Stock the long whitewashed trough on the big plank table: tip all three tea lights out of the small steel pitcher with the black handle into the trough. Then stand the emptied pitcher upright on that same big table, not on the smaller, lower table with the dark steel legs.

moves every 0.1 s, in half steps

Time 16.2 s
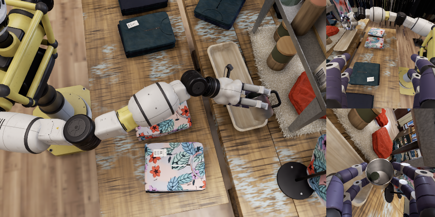C568 R593778372587550499545420461076t530446733i529547733m471548734r471448734e412751328 L422719514522561424404499471202t529617735i529383734m471383734r471617734e354755640

R503500502495498497500
R507502504486492496500
R510508506478488494500
R514510508473486491500
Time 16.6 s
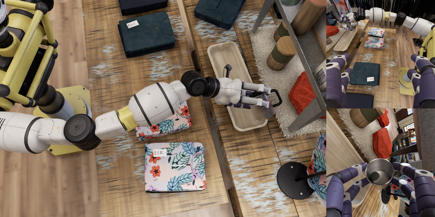C568 R594778373588548499545417468076t530446733i529547733m471548734r471448734e412752328 L421719514522561424404499471202t529617735i529383734m471383734r471617734e354755640

R515512511469486489500
R512516512468484488500
R512518512467484490500
R511520509467486490500
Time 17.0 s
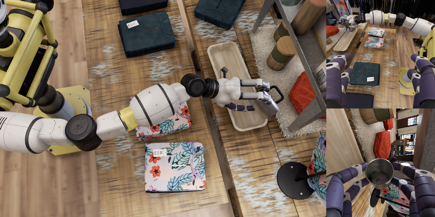C568 R597781375591541499541409493076t530446733i529547733m471548734r471448734e413754329 L421719514522561424404499471202t529617735i529383734m471383734r471617734e354755640

R510518510467486490500
R507514511467486490500
R506512510466486492500
R504510514466488492500
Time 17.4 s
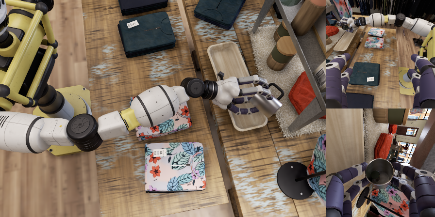C568 R600784378594533499532409525076t530446733i529547733m471548734r471448734e413755329 L422719514522561424404499471202t529617735i529383734m471383734r471617734e354755640

R500506512466490492500
R498502511467490493500
R496500507471492495500
R495498509472492496500
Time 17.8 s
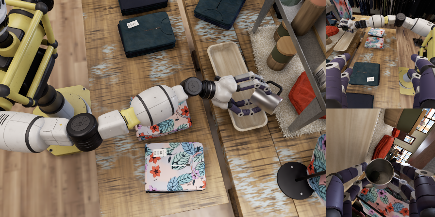C568 R600785380596528499525415546076t530446733i529547733m471548734r471448734e413754329 L421719514522561424404499471202t529617735i529383734m471383734r471617734e354755640

R493496508474492497500
R493496508474492497500
R494498506474494497500
R495500509476494498500
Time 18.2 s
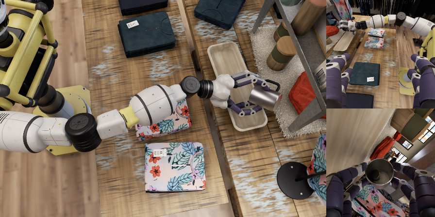C568 R599785381597524499519427566076t530446733i529547733m471548734r471448734e412752329 L421719514522561424404499471202t529617735i529383734m471383734r471617734e354755640

R493502508476494498500
R493500505475494499500
R495504504475494499500
R497504505477494500500
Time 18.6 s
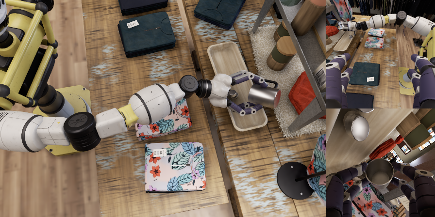C568 R597785383597523499515440579076t530446733i529547733m471548734r471448734e412749329 L421719514522561424404499471202t529617735i529383734m471383734r471617734e354755640

R495508504478496499500
R496504502481496501500
R496504502488498500500
hold
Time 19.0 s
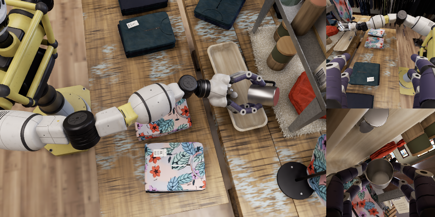C568 R597786383597522499512452587076t530446733i529547733m471548734r471448734e412748330 L421719514522561424404499471202t529617735i529383734m471383734r471617734e354755640

hold
R501500498500500500500
hold
R500488496503500499500
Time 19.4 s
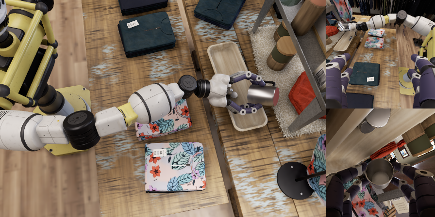C568 R597786383597522499512452587076t530446733i529547733m471548734r471448734e412748330 L421719514522561424404499471202t529617735i529383734m471383734r471617734e354755640

R498468487512502500500
R496456479521506500500
R495460474530508501500
R496472472534508501500
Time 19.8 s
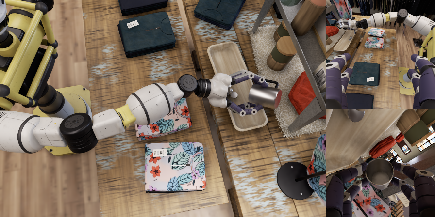C568 R596778379597523498516438577076t530446733i529547733m471548734r471448734e411745326 L421719514522561424404499471202t529617735i529383734m471383734r471617734e354755640

R498474464537510503500
R496476463537510503500
R493478464537510503500
R494482462536510505500
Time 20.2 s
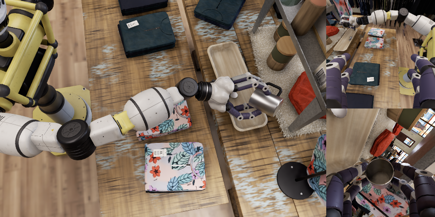C568 R595774371596527497524420554076t530446733i529547733m471548734r471448734e409744319 L421719514522561424404499471202t529617735i529383734m471383734r471617734e354756640

R495484460536512505500
R495486460535512504500
R495488460534512506500
R495490458535512507500
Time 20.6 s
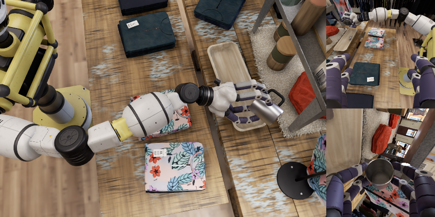C568 R594772363595531496531410532076t530446733i529547733m471548734r471448734e408744313 L421719514522561424404499471202t529617735i529383734m471383734r471617734e354756640

R494488459535512507500
R495490460533514507500
R495492460533514507500
R494494462533514507500
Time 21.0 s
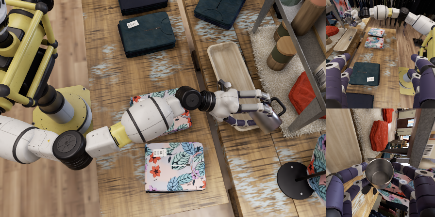C568 R592770354592539496539408501076t530446733i529547733m471548734r471448734e407745309 L421719514522561424404499471202t529617735i529383734m471383734r471617734e354755640

R495494458533516507500
R495496458534516508500
R495496460533518507500
R495498458532518509500
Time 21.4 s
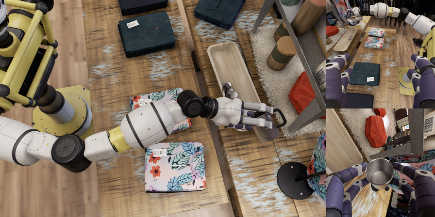C568 R591769345589546496543414472076t530446733i529547733m471548734r471448734e407745306 L421719514522561424404499471202t529617735i529383734m471383734r471617734e354755640

R494500462532518509500
R495502460530520508500
R495502460531520506500
R495504460531520506500
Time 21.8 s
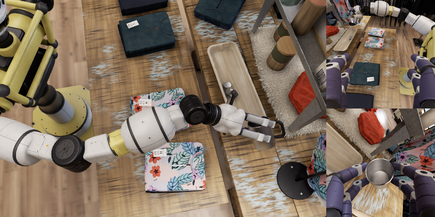C568 R589770337586552495543425450076t530446733i529547733m471548734r471448734e407746306 L422719514522561424404499471202t529617735i529383734m471383734r471617734e354755640

R495504458530522508500
R495506460530522508500
R494508462528522507500
R495510460529524505500
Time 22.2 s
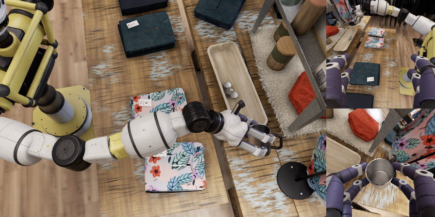C568 R588772328581559495536444425076t530446733i529547733m471548734r471448734e407747307 L421719514522561424404499471202t529617735i529383734m471383734r471617734e354755640

R495512460529526505500
R496516463529524505500
R495518465528524504500
R495522465528526504500
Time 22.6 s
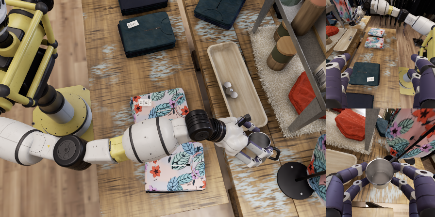C568 R587776320578563494522464409076t530446733i529547733m471548734r471448734e407748307 L422719514522561424404499471202t529617735i529383734m471383734r471617734e354755640

R495526469528526504500
R496532475527526502500
R497536477527526502500
R499540481528526500500
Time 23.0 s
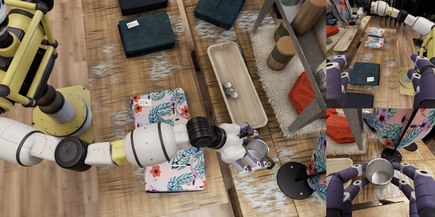C568 R586783314575566493504486401076t530446733i529547733m471548734r471448734e408750306 L422719514522561424404499471202t529617735i529383734m471383734r471617734e354755640

R498540487528524500500
R499546490522520499500
R499546495512512500500
R499542497
